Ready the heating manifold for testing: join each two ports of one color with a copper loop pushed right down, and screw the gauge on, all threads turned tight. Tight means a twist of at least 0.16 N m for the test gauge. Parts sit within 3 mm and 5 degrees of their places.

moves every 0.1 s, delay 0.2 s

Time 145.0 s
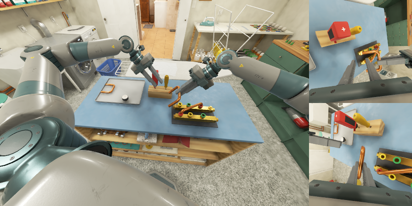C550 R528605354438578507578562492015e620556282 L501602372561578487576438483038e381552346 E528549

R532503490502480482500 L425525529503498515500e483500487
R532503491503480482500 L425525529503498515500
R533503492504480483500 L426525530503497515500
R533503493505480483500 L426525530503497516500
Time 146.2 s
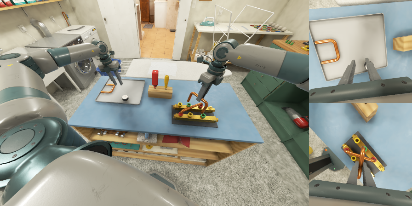C550 R560611348496600497581505558015e618540284 L423629405514599498598486489038e367554334 E528549

L468523512
R500502498500500500500 L485517506
L496509501501500502500
R500499498
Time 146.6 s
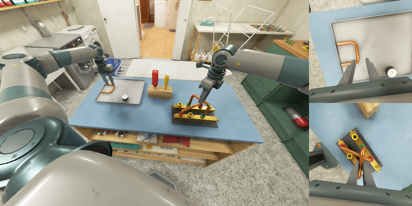C550 R563615347500600500577500564015e619542282 L404638412502600499600498491038e368555336 E528549

hold
hold
hold
R500502498 L500502500
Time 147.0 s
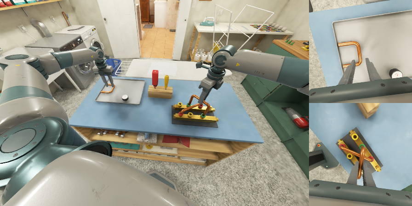C550 R563616347500600500577500564015e619542283 L403641413500600500600500491038e369555336 E528549

R500505499 L499506501500501500500
R500509499 L499512501
R500512499 L499515500
R500514498 L500517500
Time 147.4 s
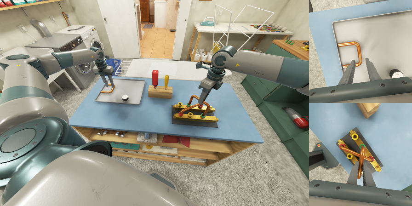C550 R563616347500600500577500564015e619542283 L403642414500600500600500491038e369556337 E528549

R500514498 L500517499
R500513498 L501517499
R500512498e497505503 L501516499
R500510498 L500513498
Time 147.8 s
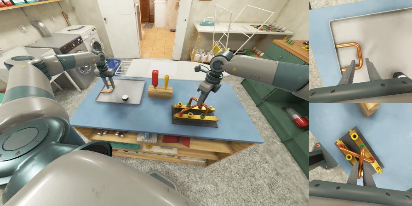C550 R563621347500600500577500564015e619545283 L402648414500600500600500490038e371557338 E528549

R500507499 L500509498
hold
R501503498
hold
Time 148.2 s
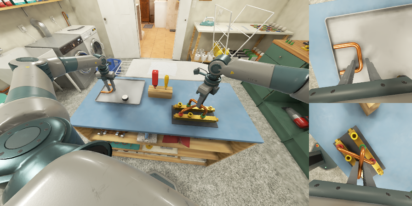C550 R563624347501600500577500563015e618546283 L402653414500600500600500490038e371559338 E528549

hold
hold
hold
L501498499
hold
hold
R501499499
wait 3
